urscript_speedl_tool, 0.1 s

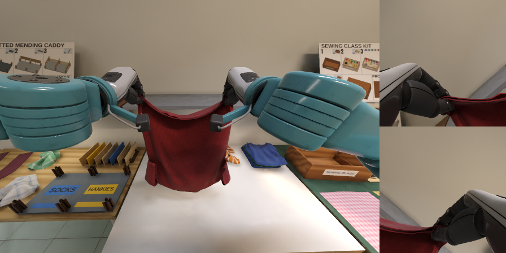R 106 96 350, -1 65 76, -1 -76 65, 0, tips 16 41 125, 21 52 126, 4 48 124. L -141 95 348, -2 65 76, 1 76 -65, 0, tips 18 -44 125, 22 -53 126, 4 -44 123. Base. Head 0 28. Camera 1367, 0 46 89, 100 0 0

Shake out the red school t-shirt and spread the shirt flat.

speedl(in_tool([0.000, 0.000, 0.000, 0.00, 0.00, 0.00]), a=5) # right
rq_move(255) # right
set_thumb([0.000, 0.000, 0.000]) # right
set_index([0.000, 0.000, 0.000]) # right
set_middle([0.000, 0.000, 0.000]) # right
speedl(in_tool([0.000, 0.000, 0.000, 0.00, 0.00, 0.00]), a=5) # left
rq_move(255) # left
set_thumb([0.000, 0.000, 0.000]) # left
set_index([0.000, 0.000, 0.000]) # left
set_middle([0.000, 0.000, 0.000]) # left
set_base([0.000, 0.000, 0.00])
set_head([0.00, 0.00])
